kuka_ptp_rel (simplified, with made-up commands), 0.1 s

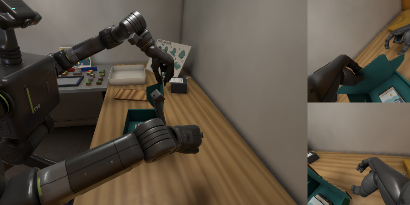R joints 93 48 -75 74 110 -49 26, 657 -183 174, -8 71 -70, 99 12 0, 50, tips 15 14 124, 23 79 125, 6 79 125, -10 40 66, -22 39 60. L joints 121 13 -86 74 77 -84 58, 603 -5 285, 0 0 -100, -100 8 0, 0, tips 15 -38 125, 25 -53 126, 7 -52 126, -9 -40 65, -21 -39 59. Torso joints 188. Base. Camera 573 -594 539, -1 86 -51, 100 0 -1

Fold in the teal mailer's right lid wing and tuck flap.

R: PTP_REL {A1 -0.13, A2 -0.35, A3 0.16, A4 -0.35, A5 0.23, A6 -0.20, A7 -0.50}
L: PTP_REL {A1 -0.26, A2 0.11, A3 -0.09, A4 0.31, A5 -0.21, A6 0.16, A7 0.22}
L: GRIP(0.3)
L: SET_thumb({thumb_x 2.1, thumb_y -11.3, thumb_z -6.9})
L: SET_index({index_x -1.9, index_y 5.4, index_z -4.0})
L: SET_middle({middle_x -0.1, middle_y 5.3, middle_z -4.1})
L: SET_ring({ring_x 1.0, ring_y 1.0, ring_z -1.0})
